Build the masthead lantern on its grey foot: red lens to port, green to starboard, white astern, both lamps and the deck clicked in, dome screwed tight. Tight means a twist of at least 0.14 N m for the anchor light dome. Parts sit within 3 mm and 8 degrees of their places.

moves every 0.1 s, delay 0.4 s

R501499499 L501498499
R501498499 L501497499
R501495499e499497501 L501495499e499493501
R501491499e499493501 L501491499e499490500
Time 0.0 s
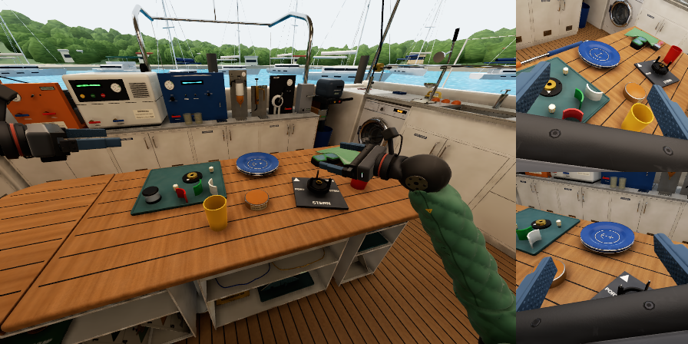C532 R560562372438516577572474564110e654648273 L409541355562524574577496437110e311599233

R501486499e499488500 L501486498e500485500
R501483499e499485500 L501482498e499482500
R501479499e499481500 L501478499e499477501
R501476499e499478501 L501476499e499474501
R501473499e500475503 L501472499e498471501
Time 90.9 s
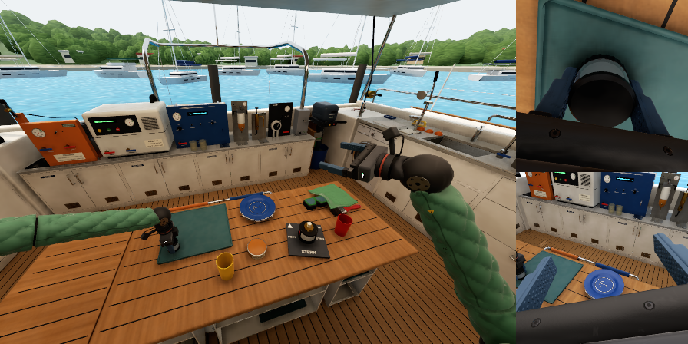C532 R559562371438516577572474564110e654647272 L394699384501600500470500595057e325580298

L555481504500478500500
L561486505500475500500
L565490503499473500500
L565490503500473500500e534511541
L565490503500473500500e536509541
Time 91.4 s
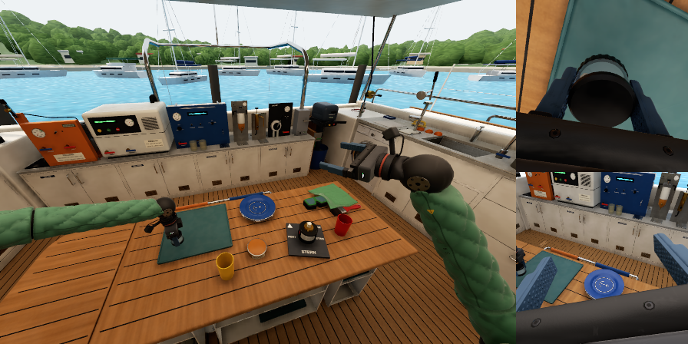C532 R559562371438516577572474564110e654647272 L405685384500600501455500589057e326576301

L564489504500473500500e538510540
L565489504500473499500e541513539
L564490504500473500500e542513537
L563490504500474500500e543512535
L563490504501474500500e546512534
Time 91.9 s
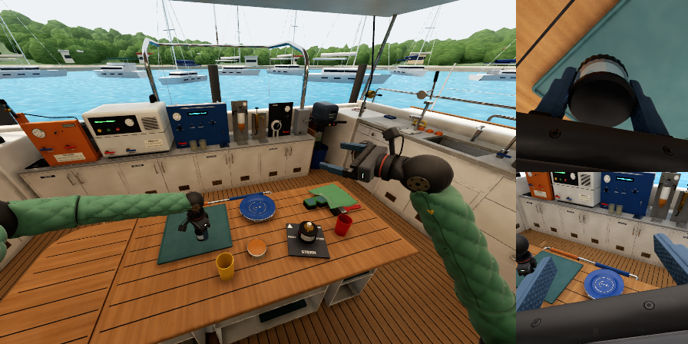C532 R559562371438516577572474564110e654647271 L436680386499600500420499560057e340580318

L564489503501473500500e549513533
L563489503501473500500e549512530
L562490503500473499500e551512528
L562490504500474499500e553512526
L561490504500474500500e555512524
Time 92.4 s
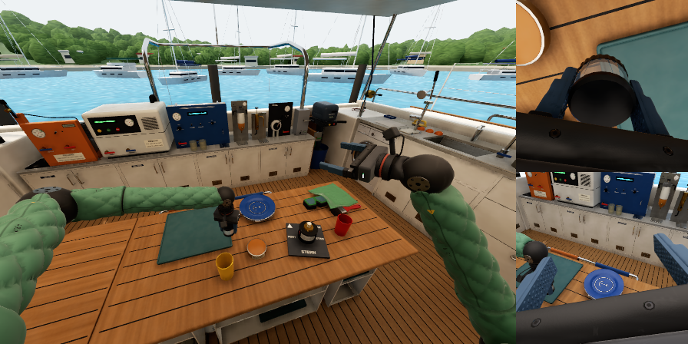C532 R559562370438516577572474564110e654647271 L469675389499600500401499516057e360585336

L563490504501473500500e559511523
L563490504501473500500e559511520
L562490503501473500500e560510517
L562489503501473500500e560510514
L563488504501473499500e562508512
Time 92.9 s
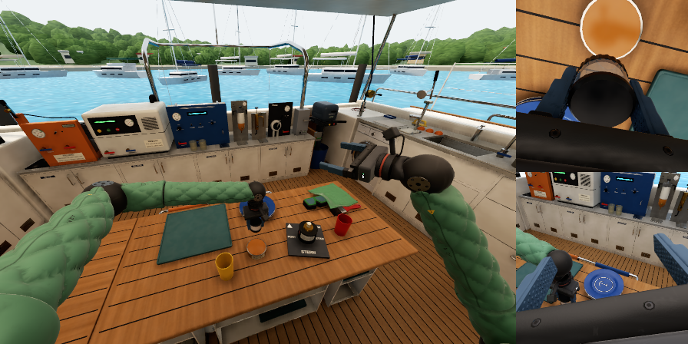C532 R559562370438516577572474564110e653647271 L502671391499600499405499469057e385590349

L564490503501473499500e565508510
L562490504501474500500e565506507
L558491503501476500500e563506504
L550494503501478500500e556505501
L536504502501484499500
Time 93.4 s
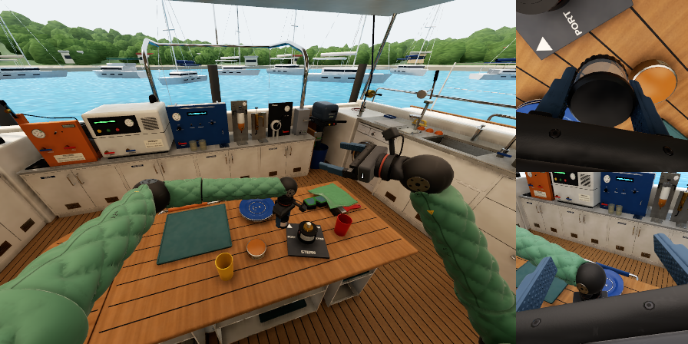C532 R559562370438516577572475564110e653647271 L535666393499600500431499428057e415594357

L524513500500489499500
L512517499500494499500
L504514500
L499508500
hold
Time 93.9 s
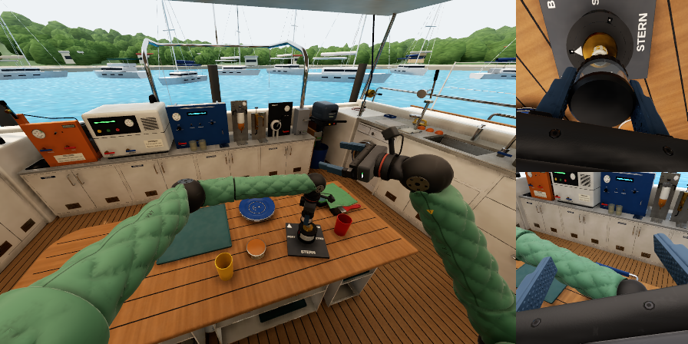C532 R558562370438516577572475564110e652647272 L562664395499600500465499406057e441596359

hold
hold
hold
hold
L497498498
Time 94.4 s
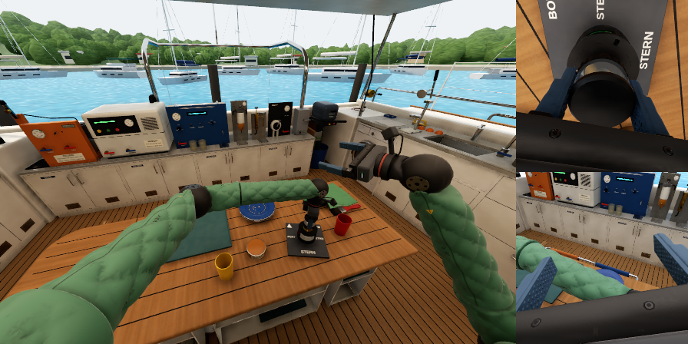C533 R558562370438516577572474564110e652647272 L565671395499600500470500405057e445600358

hold
hold
hold
hold
L499502499500500500505
L499507498
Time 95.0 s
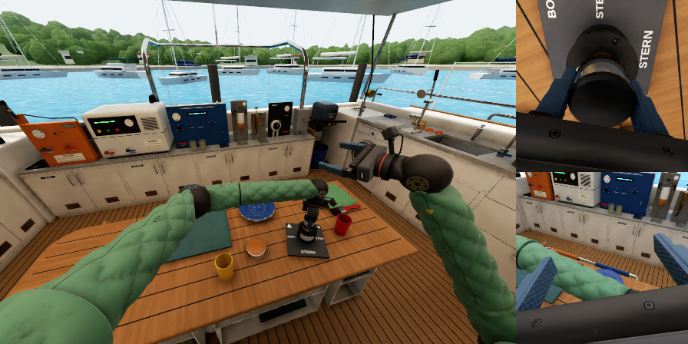C533 R558562370438516577572475564110e652647272 L565670395499600500470500405057e444600358

L499509498
L499508499
L499506500
L499505499500502500500
L499502499500512501500e508497500
L499500499500525500505
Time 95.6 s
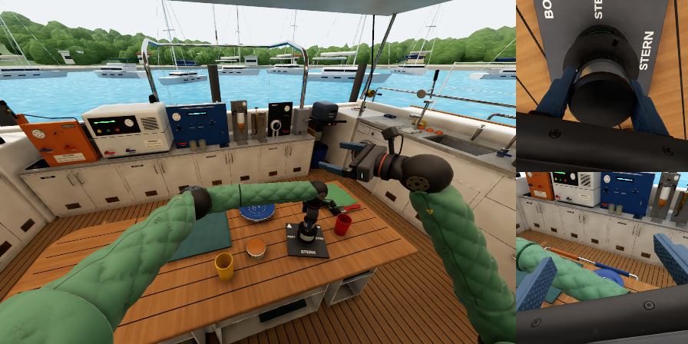C532 R558562370438516577572474564110e652647272 L565673395499600499470499405057e445602357

L499500499500541500500
L499500499500552501500e508491502
L499500499500557501500
L499500499500558500500e507488503
L499500499500558500500
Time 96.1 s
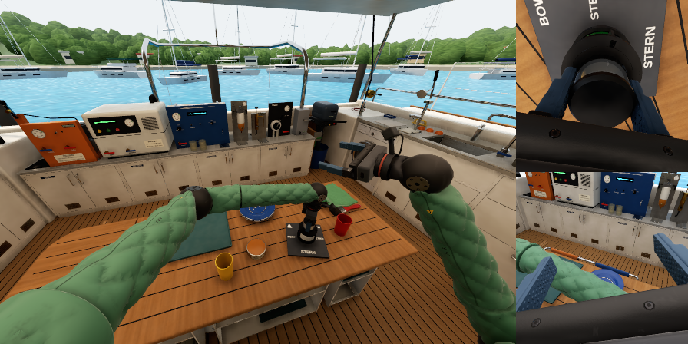C532 R558562370438516577572474564110e652647272 L565676395499600500454499411057e446601357

L498500499500558501500
L498500499500558501500e507492502
L499500499500558501500
L499500499501559501500e508491502
L499500499501558501500
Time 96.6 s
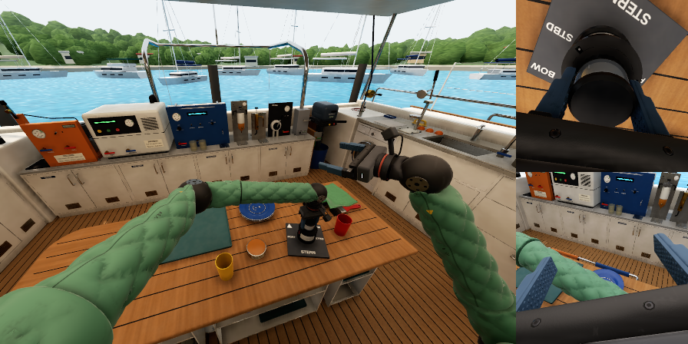C532 R558562370438516577572474564110e652647272 L565676395499600501401499486057e446595359

L499500499501558501500e508493501
L499500499501557501500
L499500499501557501500e507496500
L499500499501557501500
L499500499501558501500e508496500
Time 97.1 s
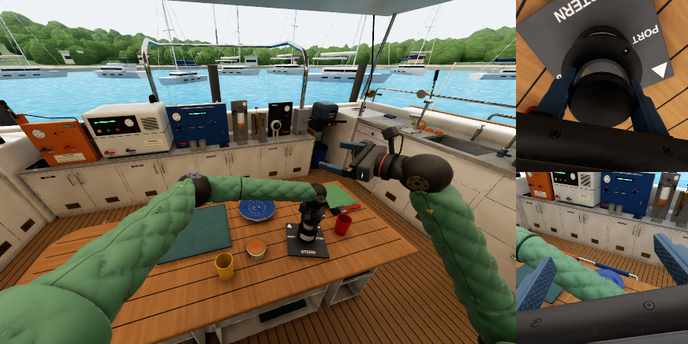C532 R558562370438516577572474564110e652647272 L565676395500600501437499578057e446590361

L499500499501557500500
L499500499501557500500e510496501
L499500499501557500500
L499500499500556500500
L499500499500557500500e508501499
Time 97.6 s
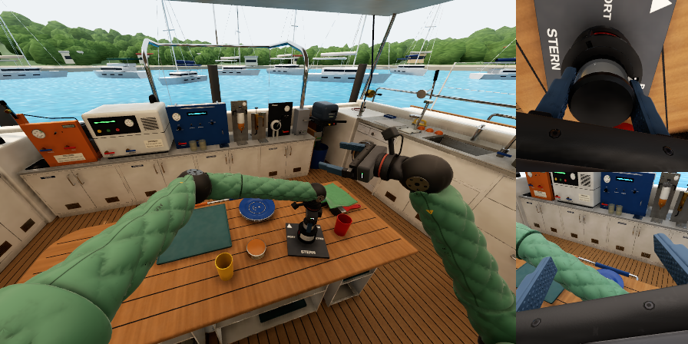C532 R558562370438516577572475564110e652647272 L565676395501600500533499594057e447586361

L499500499500558500500
L499500499500556500500e511498500
L499500499500557500500
L499500499500555500500
L499500499500548500500e509502499
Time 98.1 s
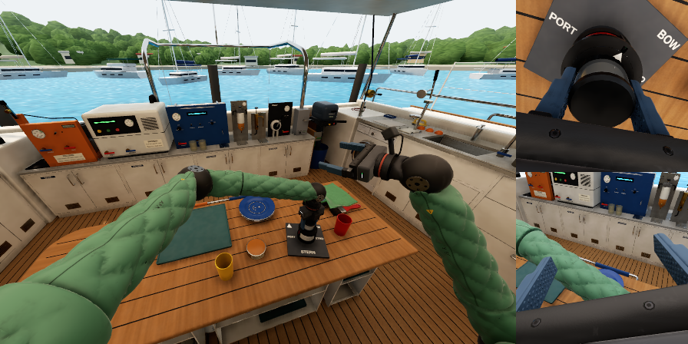C532 R558562370438516577572475564110e652647272 L565676395501600500598500520057e447583362

L499500499500536500500
L499500499500520500500
hold
hold
hold
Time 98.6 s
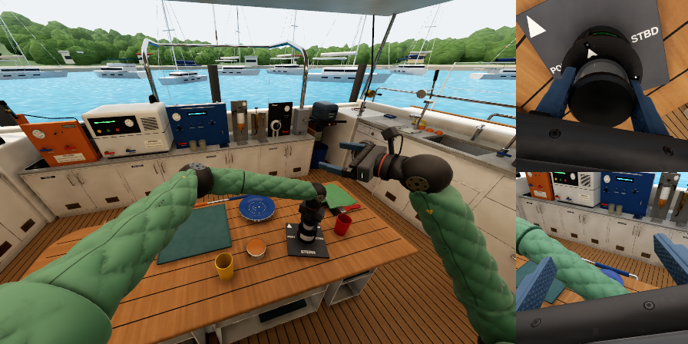C532 R558562370438516577572474564110e652647272 L565676395500600499573500431057e449581362

L499500499500500500511
hold
hold
hold
L499497499500493500500
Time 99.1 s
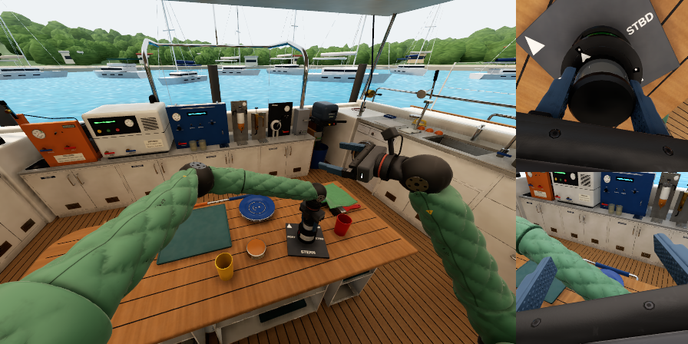C532 R558562370438516577572474564110e652647272 L565676395500600499559500419057e449581362

L499498499500481500500
L499498499501466500500e504506498
L499499499501453500500
L499498499500446500500e504507498
L499499499500444500500
